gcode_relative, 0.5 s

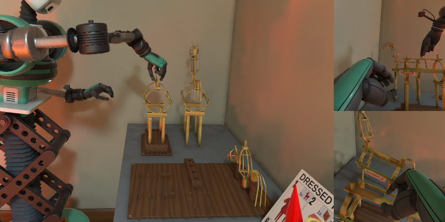R 557 110 322, 2 32 -95, 100 -4 1, 12, tips 15 27 124, 15 63 126, 6 44 64, -10 41 57, -21 38 54. L 314 271 196, 79 -50 -35, -57 -38 -73, 13, tips 15 -33 124, 21 -61 125, 4 -61 125, -12 -62 122, -28 -63 109. Base. Camera 479 -1209 524, 9 96 -26, 100 -9 4

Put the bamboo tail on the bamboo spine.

T1 G91 G1 X7.5 Y-92.9 Z16.8 A-2.0 B-2.9 C-2.9 S22.8
T1 M100 (thumb) -0.1 -4.9 0.0
T1 M100 (index) 0.8 7.3 0.0
T1 M100 (middle) 0.1 -0.8 9.5
T1 M100 (ring) 0.2 -1.4 6.1
T1 M100 (little) -1.3 1.2 5.1
T2 G91 G1 X0.0 Y0.0 Z0.0 A0.0 B0.0 C0.0 S13.4
